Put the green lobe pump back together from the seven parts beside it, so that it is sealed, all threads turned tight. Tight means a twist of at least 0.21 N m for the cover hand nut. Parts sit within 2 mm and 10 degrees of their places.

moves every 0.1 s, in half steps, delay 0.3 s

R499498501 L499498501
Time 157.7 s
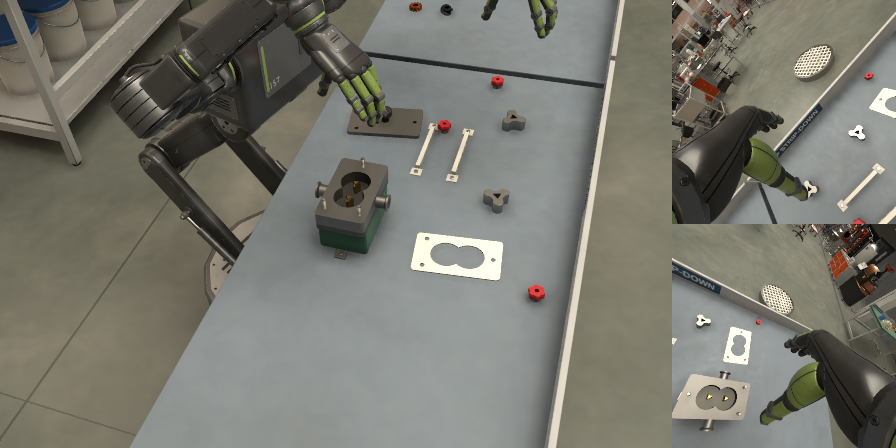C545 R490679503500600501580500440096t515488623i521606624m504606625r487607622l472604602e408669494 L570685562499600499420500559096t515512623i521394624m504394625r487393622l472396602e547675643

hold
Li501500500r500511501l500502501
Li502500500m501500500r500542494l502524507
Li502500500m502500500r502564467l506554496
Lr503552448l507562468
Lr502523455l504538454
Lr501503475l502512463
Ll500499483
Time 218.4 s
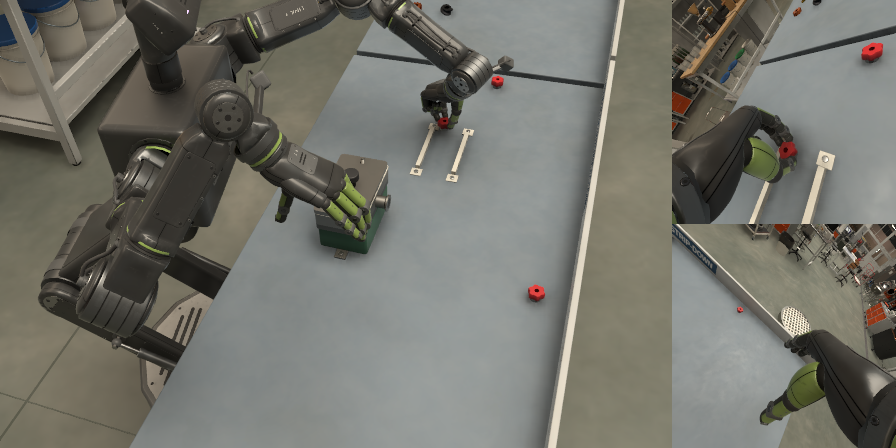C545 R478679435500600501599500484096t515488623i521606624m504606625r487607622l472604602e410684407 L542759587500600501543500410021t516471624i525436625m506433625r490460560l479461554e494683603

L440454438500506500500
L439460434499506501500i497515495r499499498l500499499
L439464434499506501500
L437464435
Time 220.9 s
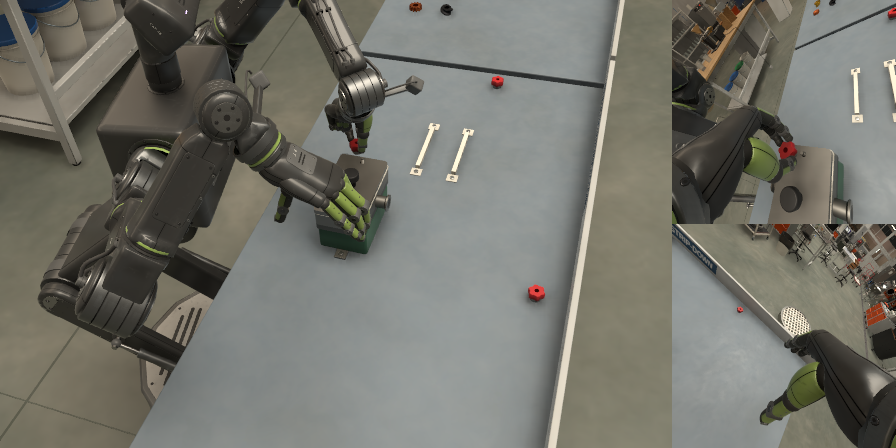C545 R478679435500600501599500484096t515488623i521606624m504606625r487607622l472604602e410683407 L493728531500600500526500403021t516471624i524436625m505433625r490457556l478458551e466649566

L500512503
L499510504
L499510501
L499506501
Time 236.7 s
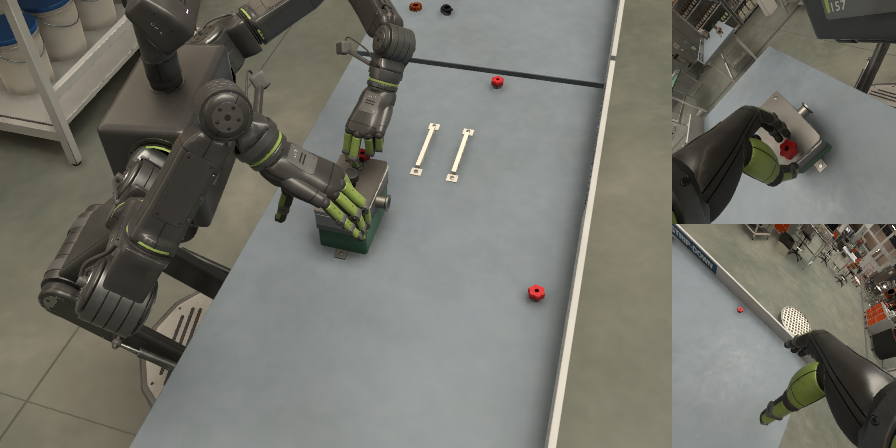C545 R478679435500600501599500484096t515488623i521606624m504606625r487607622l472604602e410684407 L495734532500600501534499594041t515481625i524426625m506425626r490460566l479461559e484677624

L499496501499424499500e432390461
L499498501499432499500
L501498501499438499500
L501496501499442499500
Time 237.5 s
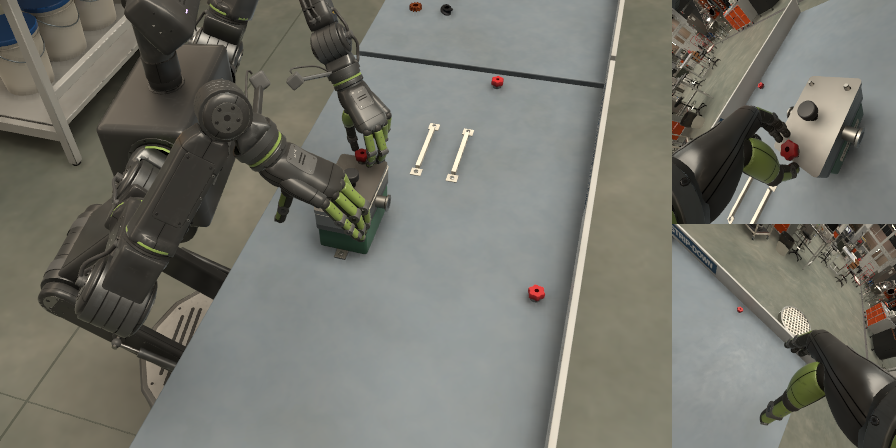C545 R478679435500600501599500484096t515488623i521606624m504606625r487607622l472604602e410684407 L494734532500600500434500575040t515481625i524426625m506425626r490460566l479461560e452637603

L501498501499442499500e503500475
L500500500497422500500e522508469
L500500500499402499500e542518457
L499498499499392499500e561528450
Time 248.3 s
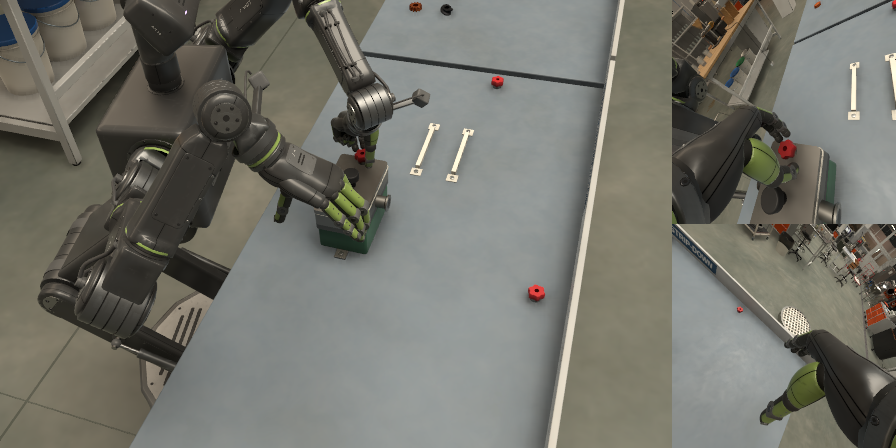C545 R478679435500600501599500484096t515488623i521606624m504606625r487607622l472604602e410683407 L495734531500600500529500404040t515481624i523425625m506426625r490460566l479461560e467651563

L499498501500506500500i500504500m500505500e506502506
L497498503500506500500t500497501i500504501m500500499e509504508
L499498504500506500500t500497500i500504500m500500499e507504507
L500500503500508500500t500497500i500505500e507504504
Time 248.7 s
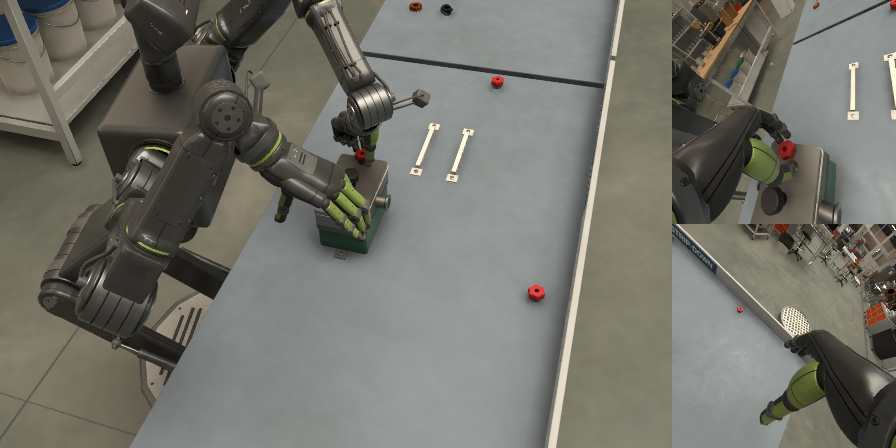C545 R478679435500600501599500484096t515488623i521606624m504606625r487607622l472604602e410683407 L495734531500600500527500404034t515477624i523429625m506429626r490460566l479461560e468651564

L499500501500508500500t500495500i500506500e507504504
L499498501500518500500i500501500m500499500e509504508
L499498501500532500500t500496500e513506515
L499500501500552500500t500497499i500505499m500501500e527514532
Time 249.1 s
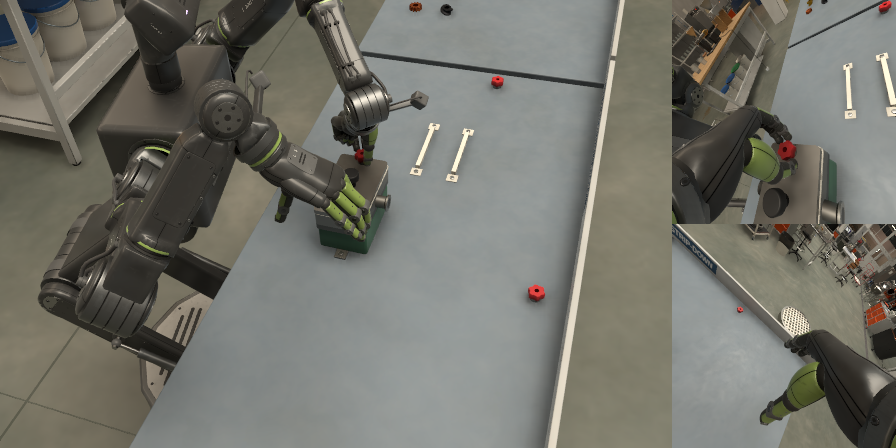C545 R478679435500600501599500484096t515488623i521606624m504606625r487607622l472604602e410683407 L495734531500600500521500402028t515474624i524433626m506429625r490460566l479461560e470652565

L497500503501570501500t501485495i499512497m500508498r500500498l500500498e540522545
L499500504501588501500t502473490i498518495m500514496r500500497
L499500504500600503500t502468487i497518494m499514495l501500497
L496498504501606501500m499513495r500500497
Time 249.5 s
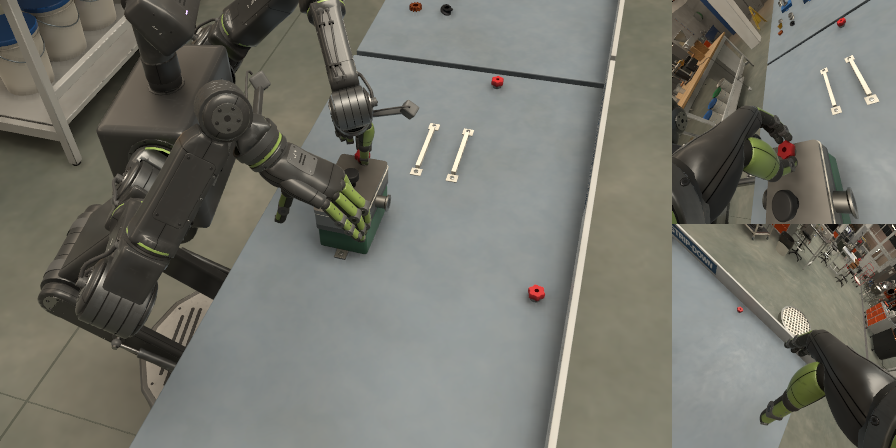C545 R478679435500600501599500484096t515488623i521606624m504606625r487607622l472604602e410683407 L495734531500600500484500401024t517471624i524435626m506430625r490460566l479461559e475655572

L496500507501606501500t502467486r500500497l501499497
L497500508501606501500t501468486r500500497
L499500510501608501500r500500497l500500498
L501502510501608501500t500468486r500500497l500500498e508522606
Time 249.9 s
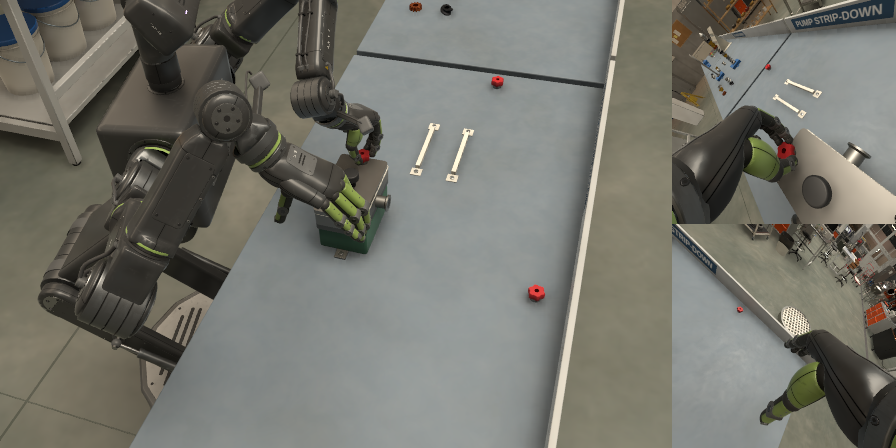C545 R478679435500600501599500484096t515488623i521606624m504606625r487607622l472604602e410683407 L494734531500600500419500441020t517470624i524438625m505433624r490460562l479461556e477653585

L501502510501606501500e505534612
L501502510501604501500t498468486r500499497l500499498e503550613
L503504508500602503500e502558606
L506504508500594503500e500558588
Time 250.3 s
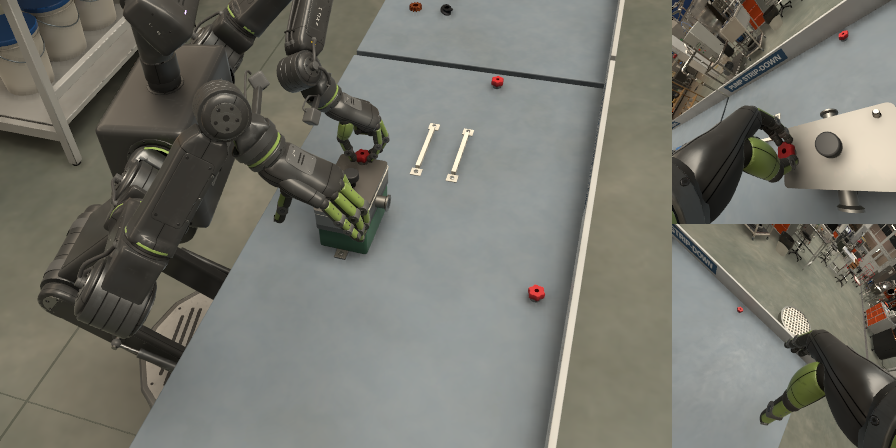C545 R478679435500600501599500484096t515488623i521606624m504606625r487607622l472604602e410683407 L493734531500600500402500518020t519470624i524438625m505433624r491460559l479460553e479658607

L506504508501586501500t497468487m501511496r499499499l500499499e500552565
L507504507501582501500
L507504504499578501500
L508502503499576501500t498468486r500498499e527580521
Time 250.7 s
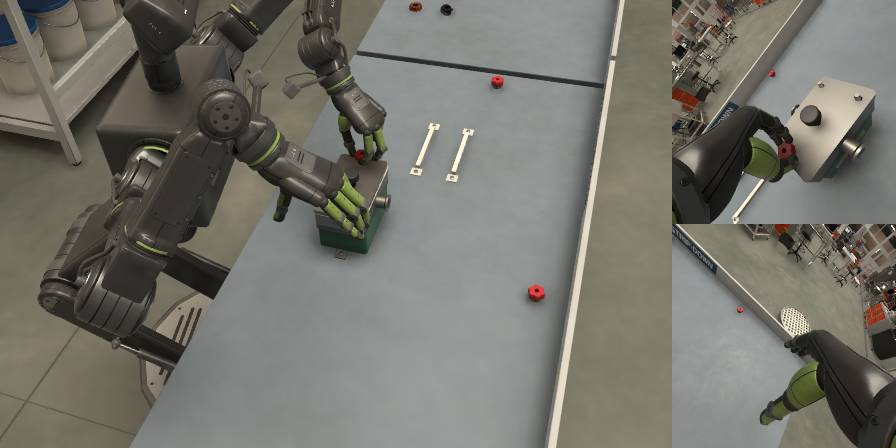C545 R478679435500600501599500484096t515488623i521606624m504606625r487607622l472604602e410684407 L493734531500600500438500578020t518470624i524438625m505433624r490459557l479459552e479670626

L508502503501580501500e541602501
L508502500500590503500e548612480
L508502500500598503500
L510502499499602501500
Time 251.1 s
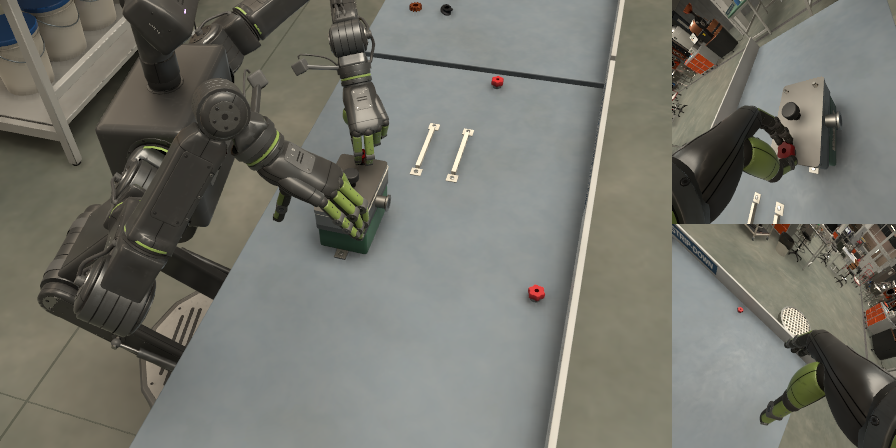C545 R478679435500600501599500484096t515488623i521606624m504606625r487607622l472604602e410684407 L493734532500600501491499600020t517471624i524438625m506433624r490457556l478458551e484686631

L510500496499606501500
L508500494500608503500
L508500494500608503500e531502401
L507500493500608500500e522488401
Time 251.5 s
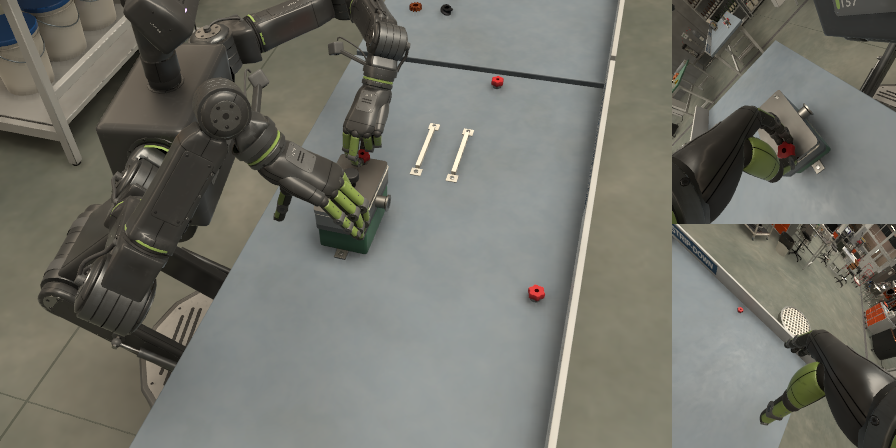C545 R478679436500600501599500484096t515488623i521606624m504606625r487607622l472604602e410684407 L494734533500600500562499578021t517470624i524438625m507433624r490457556l478458551e493700619

L506498491500608500500e515484400
L503498492501608501500t497469487m499514495e505458404
L501498490501608501500e491424415
L499498490501608501500e481414422
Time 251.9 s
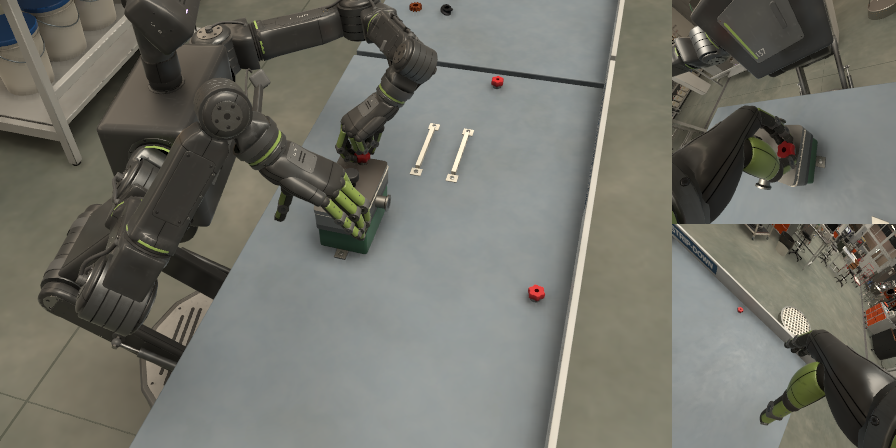C545 R478679436500600501599500484096t515488623i521606624m504606625r487607622l472604602e410684407 L495735533500600500600500509020t517469624i524437626m507431624r490457556l478458551e498700599

L497498492501602501500e473414431
L496498493501586501500e470426448
L493498496500566500500e476450465
L493498496499536501500t501471487m500516494e487476482
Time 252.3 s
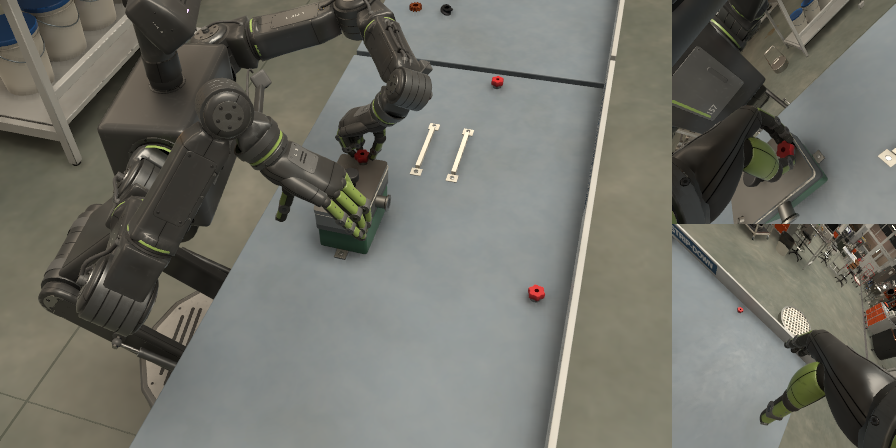C545 R479679435500600501599500484096t515488623i521606624m504606625r487607622l472604602e410684407 L496735533500600500576500435020t514469624i524437626m506430625r490457556l478458551e494683583

L493498499
hold
L493498499500500500500
Lt501478492i498511496m499511496
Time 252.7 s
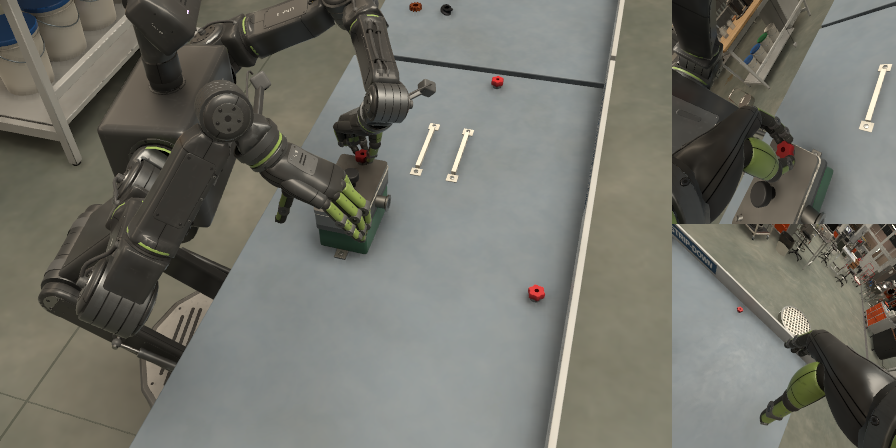C545 R478679435500600501599500484096t515488623i521606624m504606625r487607622l472604602e410684407 L496735532500600500553500415020t513469624i524437625m507430625r490457556l478458551e491677579

L493498499500498500500t500494498i499503499m500503499
L493498499499492501500t500501500i500499500m500499500
L493498499499484501500t500503500i500497500m500497500
L493498499499474499500t500506500i500494500m500495500
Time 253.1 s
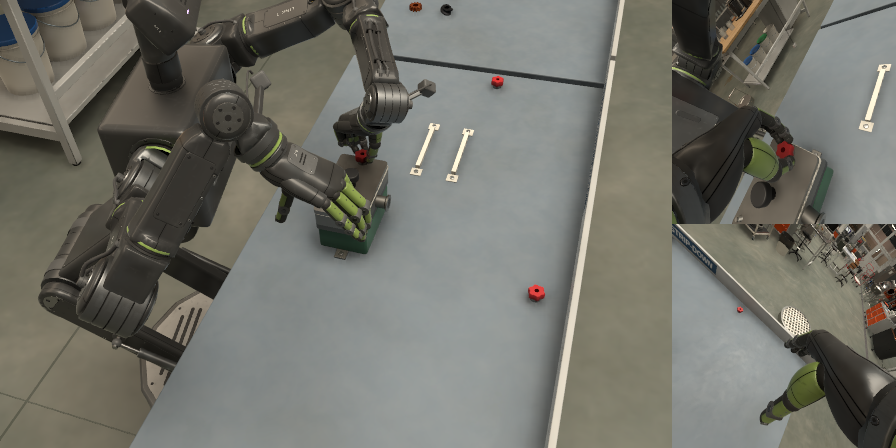C545 R478679435500600501599500484096t515488623i521606624m504606625r487607622l472604602e410684407 L495735532500600501553500415021t513470624i524437625m507430625r490457556l478458551e491676579

L496498499499454499500t500511500i500489499m499491500r500501502l501502503e500498511
L499498501499434501500t501509500i499489499m499495500r500502506l501502506
L500498503500418500500t501505500i499494499m499501500r500502504l500501504e503500537
L499500504499404499500i499500500r500502506l500501502
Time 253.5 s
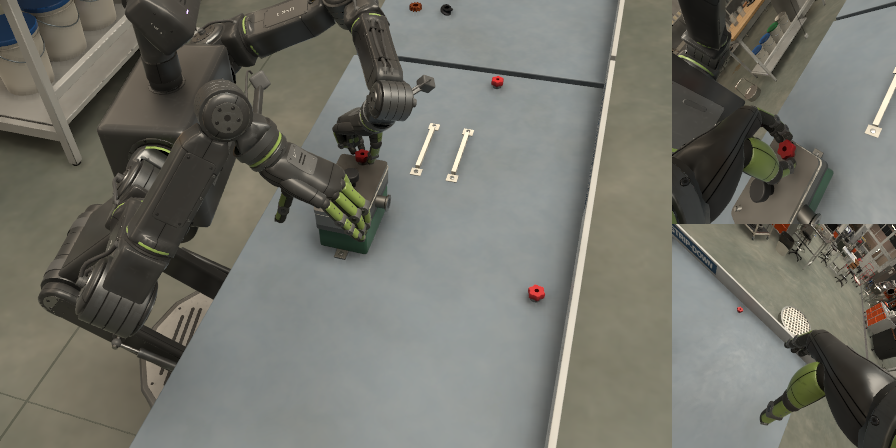C545 R478679435500600501599500484096t515488623i521606624m504606625r487607622l472604602e410684407 L495735532501600500570500428034t514476624i525430626m507424625r490457556l479459552e492677581

L499498504499400499500r500501505l500500502
L497498506499400499500e505522586
L497498503499400499500l500500502e503540596
L497500503499398499500r500500501l500500502
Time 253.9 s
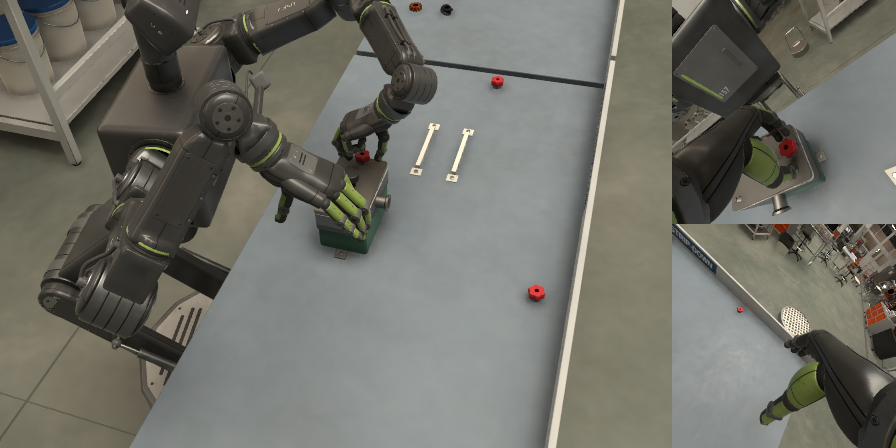C545 R478679435500600501599500484096t515488623i521606624m504606625r487607622l472604602e410683407 L495735532500600501599500489041t514481624i524425625m506425625r490460563l479461556e492677593

L497500503499398499500e482518592
L496498501499400499500
L496500501497398500500e459476575
L497498503499398499500
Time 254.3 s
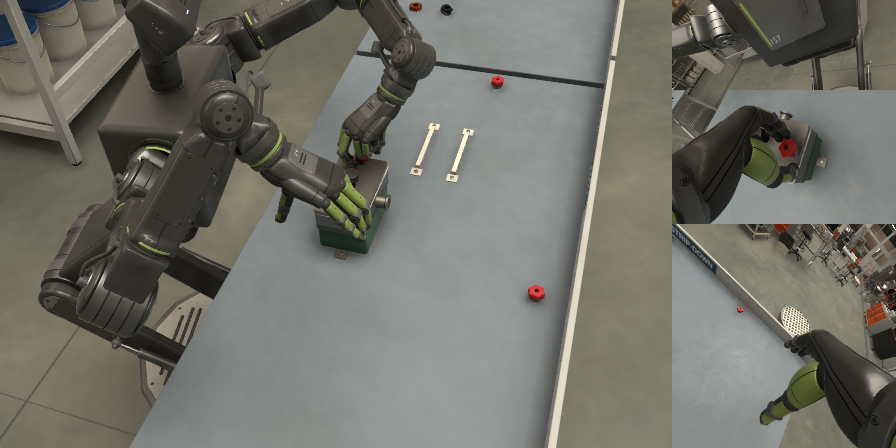C545 R478679435500600501599500484096t515488623i521606624m504606625r487607622l472604602e410684407 L495735532501600501579499561041t514481624i524425625m506425625r490460566l478461559e491683613

L497498503499404499500e448438541
L497498503499410499500
L500498503499416499500e441406492
L499498501500424500500
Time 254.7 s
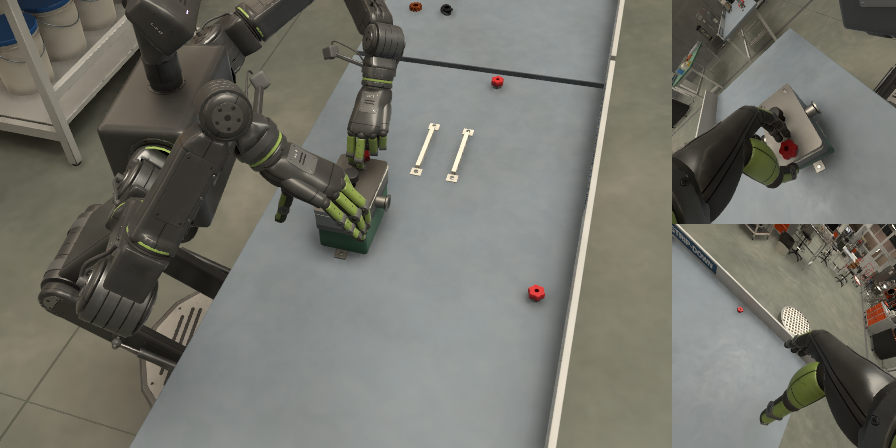C545 R478679435500600501599500484096t515488623i521606624m504606625r487607622l472604602e410684407 L495735532500600501516499599041t514481624i524425625m506425625r490460566l478461559e481674626

L500496500500428500500e423382432
L501496501499434499500
L500496503499442499500
L501496504499444499500e413424392
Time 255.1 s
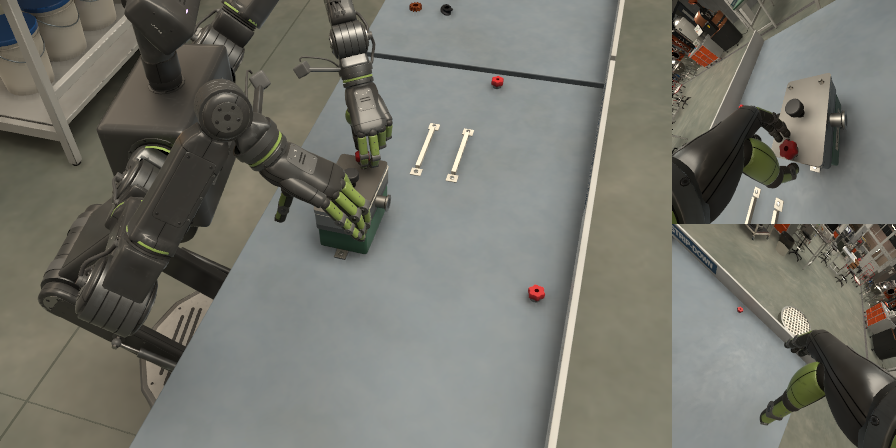C545 R478679435500600501599500484096t515488623i521606624m504606625r487607622l472604602e410684407 L494735532500600501459499591041t514481624i524425625m506425625r490460566l478461559e467652619

L501496504499444499500e436454414
L500498503499446499500e471482452
L501498501499452499500e497496477
L501498501497472500500
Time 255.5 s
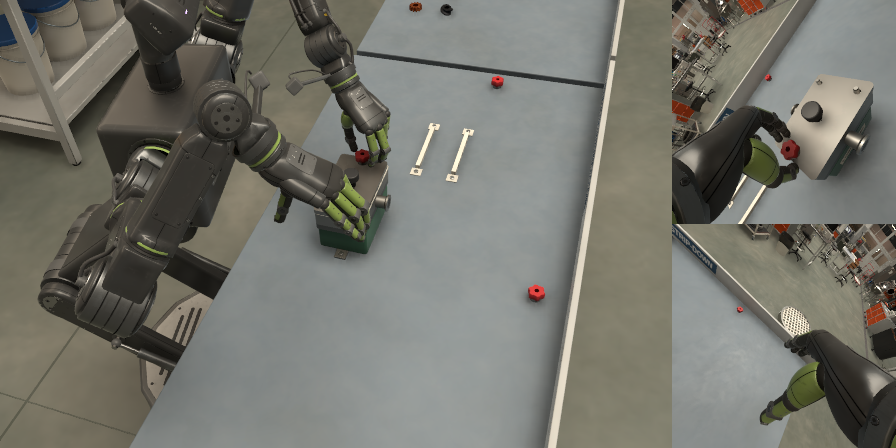C545 R478679435500600501599500484096t515488623i521606624m504606625r487607622l472604602e410684407 L494735532500600500425500567041t514481624i524425625m506425625r490460566l478461559e449635598

hold
L500500500500498500500
hold
hold
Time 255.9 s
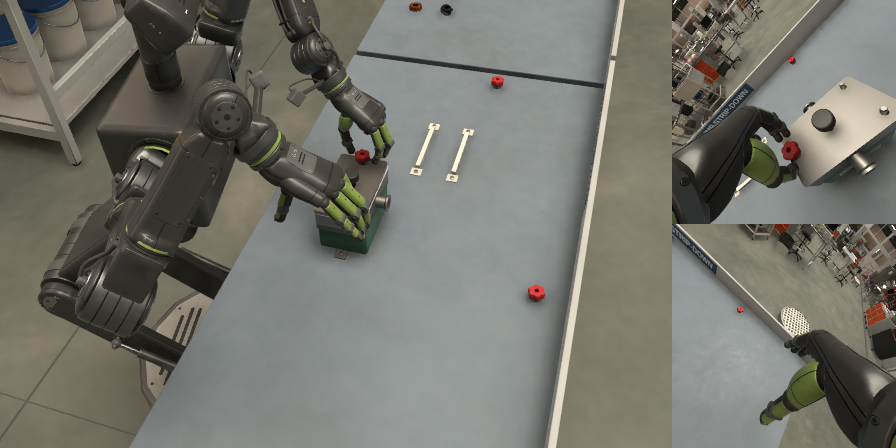C545 R478679435500600501599500484096t515488623i521606624m504606625r487607622l472604602e410683407 L494735532500600499413500549041t514481624i524425625m506425625r490460566l478461559e449635596

L494498500e506504506
L490500499e507506510
L493500501e506504506
hold
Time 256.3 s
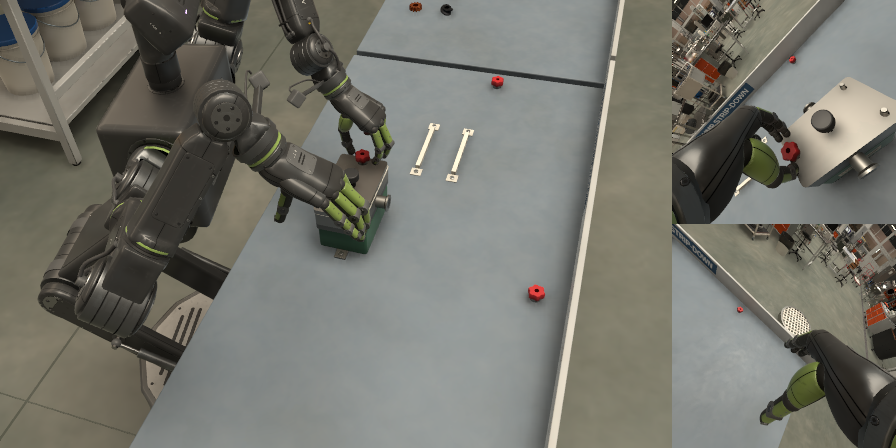C545 R478679435500600501599500484096t515488623i521606624m504606625r487607622l472604602e410684407 L494735531500600500412500548041t514481624i524425625m506425625r490460566l478461559e449635596

L499498501
hold
Lt501496500i500504500m500504500
hold
Li500504500m500504500
